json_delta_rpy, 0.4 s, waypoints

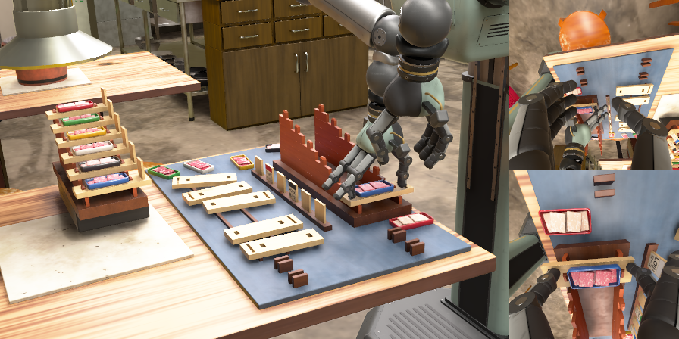R 363 168 79, 1 -10 -99, 100 0 1, 101, tips 0 -62 143, 23 104 128, 0 57 146, -23 104 128. L 452 386 232, -6 -25 -97, 97 -23 0, 53, tips 0 36 144, 23 -34 146, 0 -34 146, -23 -34 146. Base. Camera 1080 1266 616, -36 -87 -35, -92 40 -5

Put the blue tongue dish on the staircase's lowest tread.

{"right": {"position": {"x": -0.1, "y": 0.0, "z": 0.0}, "grip": 0.71, "thumb": {"thumb_x": 0.0, "thumb_y": 7.3, "thumb_z": 2.2}, "index": {"index_x": 0.0, "index_y": 1.4, "index_z": -2.0}, "middle": {"middle_x": 0.0, "middle_y": -4.5, "middle_z": 0.6}, "ring": {"ring_x": 0.0, "ring_y": 1.4, "ring_z": -2.0}}, "left": {"position": {"x": 0.0, "y": -0.1, "z": 0.1}, "thumb": {"thumb_x": 0.0, "thumb_y": 0.4, "thumb_z": 0.0}, "index": {"index_x": 0.0, "index_y": -0.3, "index_z": 0.0}, "middle": {"middle_x": 0.0, "middle_y": -0.3, "middle_z": 0.0}, "ring": {"ring_x": 0.0, "ring_y": 0.4, "ring_z": 0.1}}, "base": {"forward": 0.1, "left": 0.1, "turn_left": 0.0}}
